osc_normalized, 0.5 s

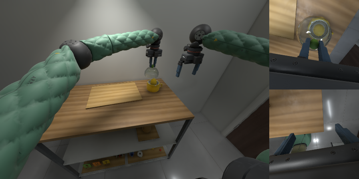R 563 -473 247, 0 0 -100, 0 -100 0, 110. L 790 -349 233, 0 1 -100, 0 -100 -1, 22. Camera 146 -30 488, 79 -21 -57, -26 -97 0

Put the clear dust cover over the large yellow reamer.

[0.001, 0.000, -0.001, 0.000, 0.000, 0.000, -1.00, -0.034, -0.134, -0.352, 0.000, 0.000, 0.000, 0.74]
